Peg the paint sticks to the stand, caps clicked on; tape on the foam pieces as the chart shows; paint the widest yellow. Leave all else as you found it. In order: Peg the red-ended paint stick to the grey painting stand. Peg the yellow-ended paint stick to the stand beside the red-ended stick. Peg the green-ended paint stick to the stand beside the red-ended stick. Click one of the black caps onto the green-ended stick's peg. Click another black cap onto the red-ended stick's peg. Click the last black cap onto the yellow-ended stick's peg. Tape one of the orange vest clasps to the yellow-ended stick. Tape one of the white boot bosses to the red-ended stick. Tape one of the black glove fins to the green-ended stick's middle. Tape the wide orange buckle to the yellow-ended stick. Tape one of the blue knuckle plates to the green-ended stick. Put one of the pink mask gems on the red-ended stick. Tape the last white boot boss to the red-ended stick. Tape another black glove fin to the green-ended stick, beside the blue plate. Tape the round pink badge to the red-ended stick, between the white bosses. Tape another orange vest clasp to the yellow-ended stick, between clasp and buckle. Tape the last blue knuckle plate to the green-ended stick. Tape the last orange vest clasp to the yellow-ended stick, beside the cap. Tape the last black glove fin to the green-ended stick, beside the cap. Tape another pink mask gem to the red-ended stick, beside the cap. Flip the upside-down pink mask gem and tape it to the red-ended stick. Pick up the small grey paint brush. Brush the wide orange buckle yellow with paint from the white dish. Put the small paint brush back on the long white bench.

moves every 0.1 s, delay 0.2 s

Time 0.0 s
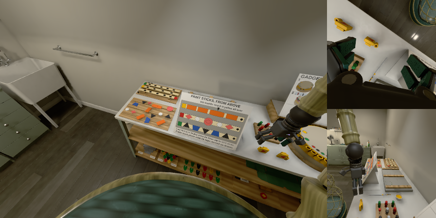C546 R648649328501600500400501509112e602483306 E505546

hold
R500495500
R500489500
R499476500
R499462500
R499453500
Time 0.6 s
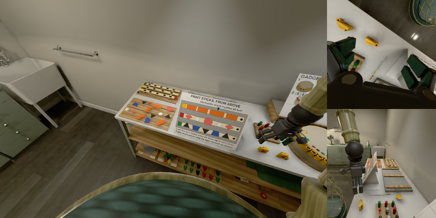C546 R648644328500600500400500509112e599480304 E505546

R499451500e465476485
R499461500e470482489
R500474501
R500487501
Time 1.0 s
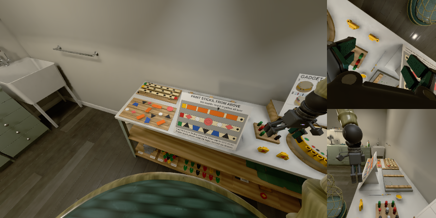C546 R648625328501600501400501509112e586470297 E505546

hold
R500499500
hold
hold
R500497500
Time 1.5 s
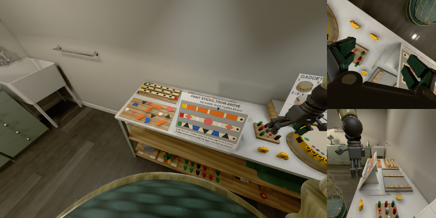C546 R648621328501600500400500509112e584468296 E505546

R500491500e500491500
R499482500e500483500
R499476500e499477499
R499474499e497477498
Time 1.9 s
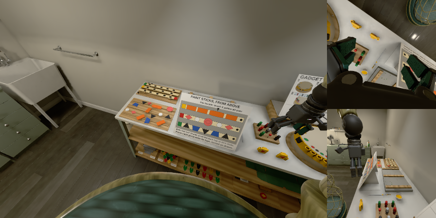C546 R648621328501600500400501509112e583468296 E505546

R500476499e498478499
R499478500e499479500
R499481500e501480501
R500482500e502480501
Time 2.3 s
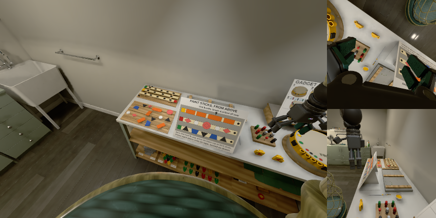C546 R648619328501600500400501509112e582469295 E505546

R500486500e504483503
Re503491502
hold
hold
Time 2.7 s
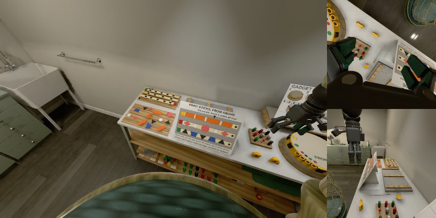C546 R648621328501600500400500509112e583469296 E505546

hold
hold
B500500501
B500500507
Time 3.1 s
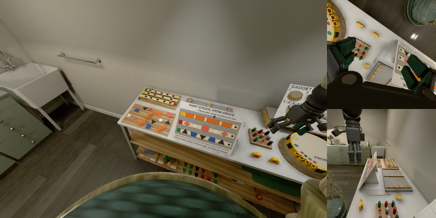C546 R648621328501600500400500509112e584468296 E505546

B500500517
B500500529
R497499502 B500500540
B500500550
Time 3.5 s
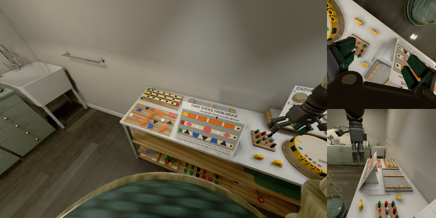C546 R648621328500600501400500509112e583468296 E505546

B500500558
B500500566
R499500500 B500500572
R498500501 B500500576
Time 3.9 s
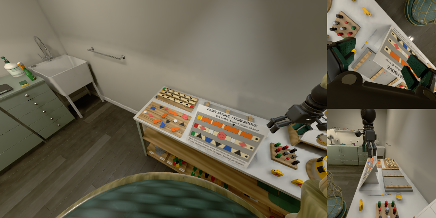C546 R648621329500600500400500509112e583468296 E505546

R498499501 B500500578
B500500580
B500500578
B500500575
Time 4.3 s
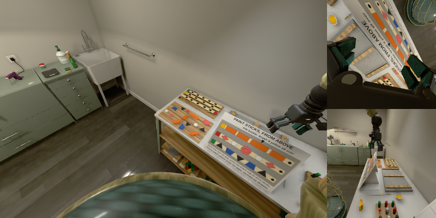C546 R648621329500600500400500509112e585469294 E505546

B500500570
B500500564
B500500555
R500499498 B500500546
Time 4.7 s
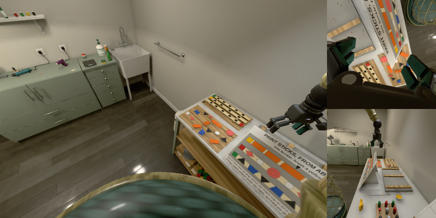C546 R648621329501600500400501509112e585469294 E505546

B500500536
R501500498 B500500524
B500500512
R501500498 B503500504
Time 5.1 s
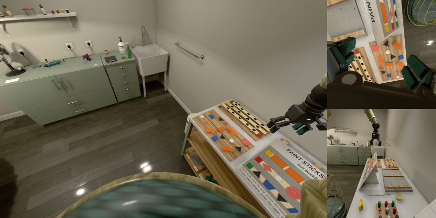C546 R648621328501600500400501509112e583468296 E505546

B511500500
B521500499
R500501504 B532500499
B541500499
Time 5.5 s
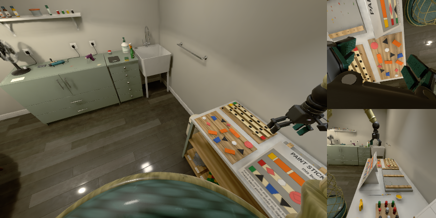C546 R648621329501600501400500509112e584468297 E505546

B549500499
B555500499
B561500499
B564500499
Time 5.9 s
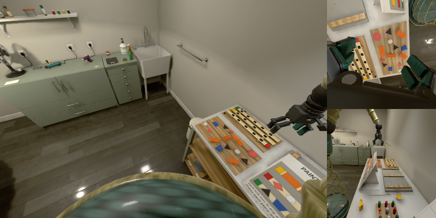C546 R648621328501600501400500509112e584468296 E505546

B563500499
B562500500
B559500500
B553500499
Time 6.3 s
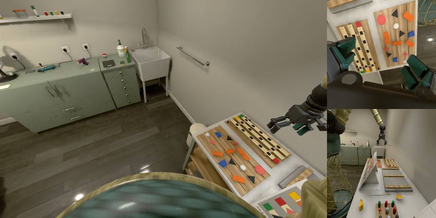C546 R648621328500600500400500509112e583468296 E505546

B546500500
B538500500
B528500500
B517500500
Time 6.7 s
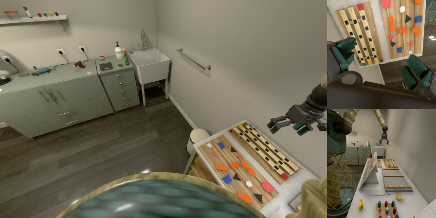C546 R648621328501600500400500509112e583468293 E505546

B506500499
B501500492
B499500480
B499500466
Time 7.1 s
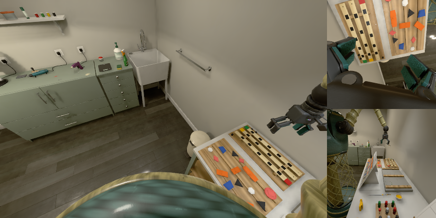C546 R648621328501600500400501509112e583468296 E505546

R501501499 B500500455
R502500498 B500500445
B499500436
B499500429
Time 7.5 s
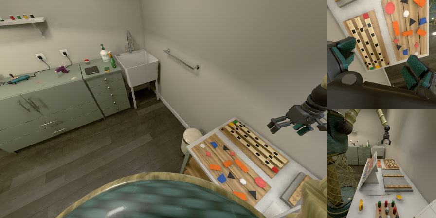C546 R648621328501600500400501509112e582468297 E505546

R499499498 B500500424
B500500423
R500500500 B500500423
B500500426
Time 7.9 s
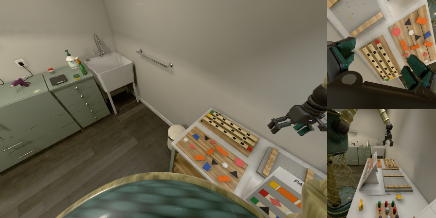C546 R648621328500600500400500509112e581468298 E505546

B500500430
B500500437
B500500446
R498500502 B500500456
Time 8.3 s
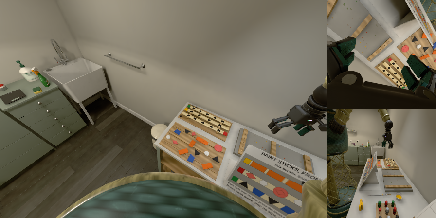C546 R649621328500600501400500509112e584468296 E505546

B500500468
R498499501 B500500480
R498499501
R498499502
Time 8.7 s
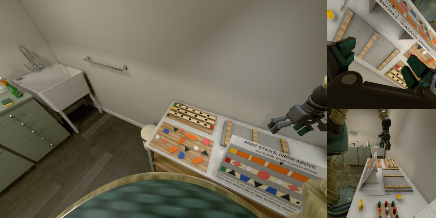C546 R648621328500600501400500509112e584468296 E505546

hold
R499500500
hold
hold
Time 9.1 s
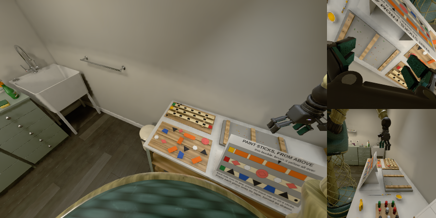C546 R648621328501600500400501509112e584468296 E505546

hold
hold
E488502
E462505
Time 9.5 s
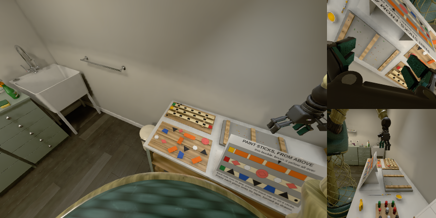C546 R648621328501600500400500509112e584468296 E505546

E429509
E405511
E398512
E412511
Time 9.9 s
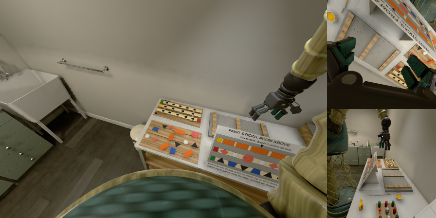C548 R620621361500600501401500485112e565468314 E491548

E443507
hold
hold
hold
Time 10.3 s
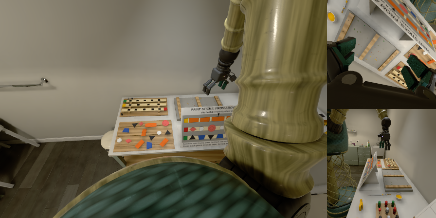C550 R575620391500600501410500456112e536467330 E474550

hold
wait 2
R492502501500503500463
R482504502500507500500
R466508504500512500500
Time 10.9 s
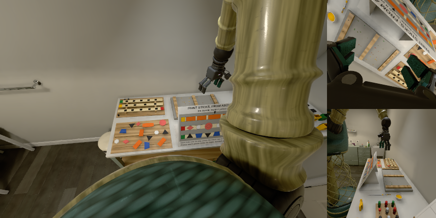C550 R573620392500600501410500456112e534467331 E473550

R453511506500517500500
R445514507500521500500e444517504
R441514508500523500500e440520502
R439515508500523500500e441522499
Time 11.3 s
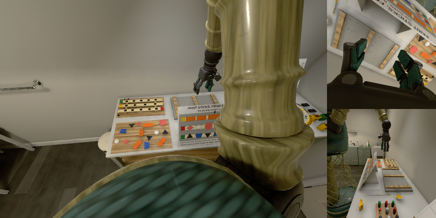C550 R557624394500600501403500475075e516472333 E473550

R441515507500523500500e444523496
R441515507500523501500e446525493
R440515508500523501500e457521493
R440516507500523501500e477512496
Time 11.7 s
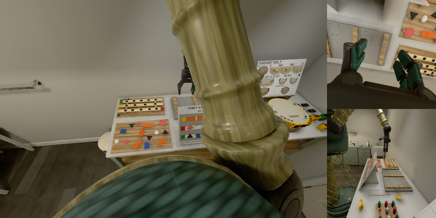C550 R535630397501600500400501505075e496480332 E473550

R440515508500523501500e489507499
R441515508500524501500e490508500
R442514508500523500500e492508502
R440514508501523500500e495508505
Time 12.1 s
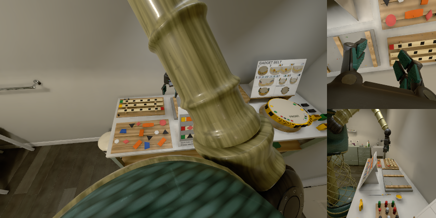C550 R506637401501600500410501543075e481488330 E473550

R440514509501523501500e495510507
R441514508500523501500e494512508
R442514508500523501500e494514510
R442515508500523501500e494516511
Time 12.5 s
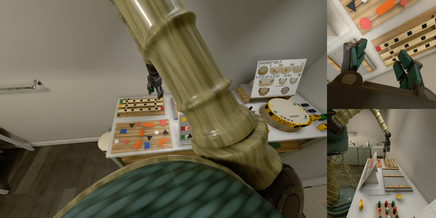C550 R481644405501600500430501571075e477493332 E473550

R440515509501523501500e493519511
R440515509501523500500e492521512
R442514509501523500500e492522512
R444514508500522501500e491523512
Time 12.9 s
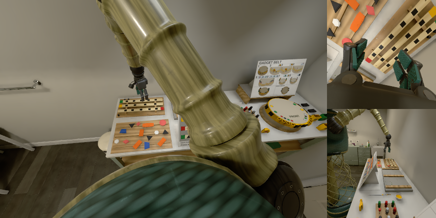C550 R455650409501600500458501591075e472502336 E473550

R450513507500520501500e492523511
R463509506501515501500e496518510
R477506504501509501500e500511508
R490502502501505501500e502504505
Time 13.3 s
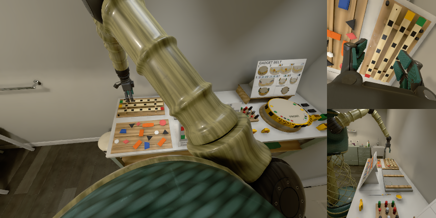C550 R432656412501600499488501599075e468512340 E473550

hold
hold
hold
R500508500500500500468
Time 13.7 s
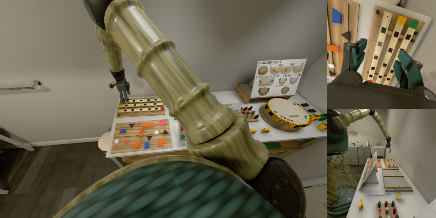C550 R428658413500600500494500600075e468513341 E473550

R501519499
R501537499500499500500
R501551499500499500500
R502556498
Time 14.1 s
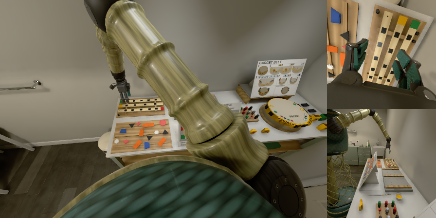C550 R428661413500600500494500600061e468515343 E473550

R501552498
R501540498
R501528498
R501520499
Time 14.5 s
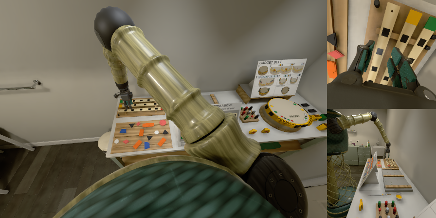C550 R429686412500600499493501600043e464534349 E473550

R500517500500500500479
R500509500
R500503500
hold
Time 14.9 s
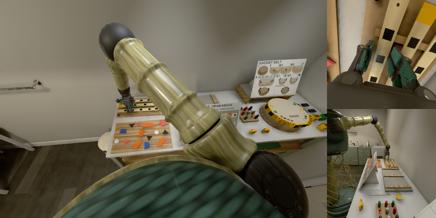C550 R429694412500600499493501600032e463540351 E473550

hold
hold
R500492500
R500482500
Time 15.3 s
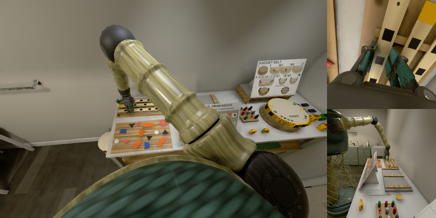C550 R429694412500600500493500600031e463540351 E473550

R500466499500499500500e507472495
R502455498500497500500
R512457494500490500500
R524468487500482500500
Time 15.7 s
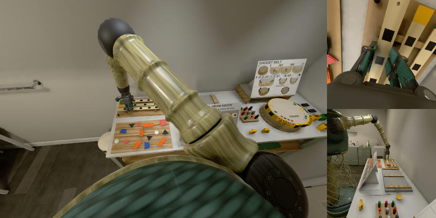C550 R429684412500600500492500600031e466529349 E473550

R534483483499475500500
R540494480499470500500
R543500479499468500500
R542500478500468500500
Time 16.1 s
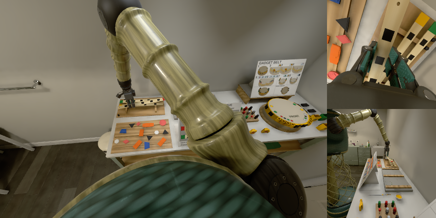C550 R440673406500600500463500593031e478515350 E473550

R542499478500468499500
R541499478500468499500
R541499479500468500500e536487511
R542500479499468500500e537489511
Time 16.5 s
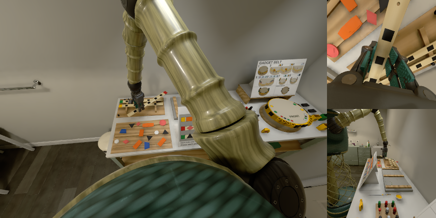C550 R458673397500600501424500565031e492507355 E473550

R543500479499468499500e533490508
R542499479500469499500
R540499480500469500500
R538499484500469500500
